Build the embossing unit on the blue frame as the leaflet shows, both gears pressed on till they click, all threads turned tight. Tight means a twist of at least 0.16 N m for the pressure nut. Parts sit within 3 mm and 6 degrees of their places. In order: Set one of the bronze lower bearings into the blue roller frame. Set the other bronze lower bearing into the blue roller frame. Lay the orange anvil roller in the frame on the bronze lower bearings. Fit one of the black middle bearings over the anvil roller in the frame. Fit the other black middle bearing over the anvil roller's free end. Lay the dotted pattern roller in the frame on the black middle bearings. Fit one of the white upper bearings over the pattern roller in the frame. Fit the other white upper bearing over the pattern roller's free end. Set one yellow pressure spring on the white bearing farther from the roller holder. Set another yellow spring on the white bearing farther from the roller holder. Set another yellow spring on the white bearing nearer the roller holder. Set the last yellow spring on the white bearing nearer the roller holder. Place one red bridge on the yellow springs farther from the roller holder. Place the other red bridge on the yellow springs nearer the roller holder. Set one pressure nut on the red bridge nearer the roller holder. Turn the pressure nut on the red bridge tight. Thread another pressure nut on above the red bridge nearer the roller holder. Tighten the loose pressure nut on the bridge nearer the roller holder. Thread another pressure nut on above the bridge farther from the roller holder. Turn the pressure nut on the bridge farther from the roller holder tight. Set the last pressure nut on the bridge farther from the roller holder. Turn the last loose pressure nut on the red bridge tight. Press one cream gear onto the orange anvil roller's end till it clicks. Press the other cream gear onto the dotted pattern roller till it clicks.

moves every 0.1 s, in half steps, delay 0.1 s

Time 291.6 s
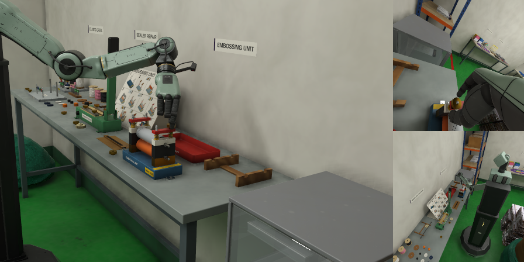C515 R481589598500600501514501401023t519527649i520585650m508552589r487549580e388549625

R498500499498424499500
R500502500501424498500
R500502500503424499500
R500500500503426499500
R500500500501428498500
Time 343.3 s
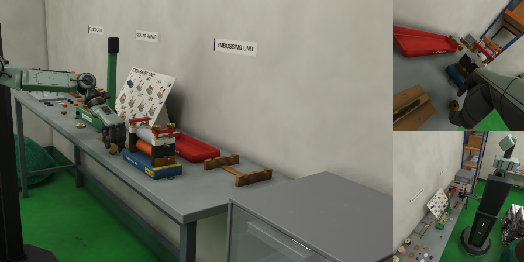C515 R423627642500600500582500442026t520525649i520587650m508552589r487548580e317551626

R500514500
hold
hold
Rt500502500i500497500
Rt500505500i500494500
hold
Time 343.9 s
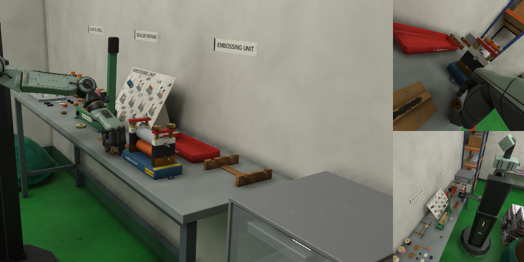C515 R423630642501600500582499442024t520526649i520586650m508552589r487548580e318551626

Rt500504500i501494500
Rt500504500i501494500
Ri501494500
Rt499504500i500494500
Rt500504500i500497500
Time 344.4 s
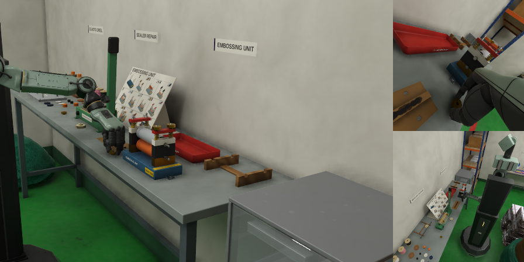C515 R423630642501600500582499442014t520532649i521577651m508552589r487548580e317551626

Rt500503500i500496499
Rt501507498i501492497m500500497r500500497
Rt501512497i502487496m500500496r500500496
hold
Rt501514497i502487497m500500496r500500497
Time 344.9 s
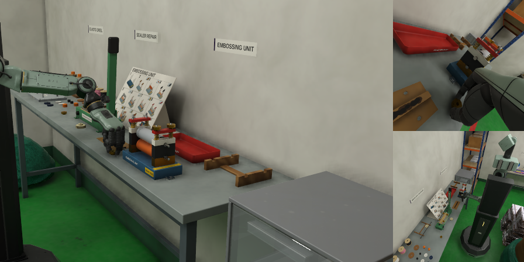C515 R423630642501600500582500442012t519533649i521575650m508552586r487548576e317551626

Rm500500496r500500497
Rm500500496r500500497
Ri502487496m500500496r500501497
Rm500500496r500501497
R500496500
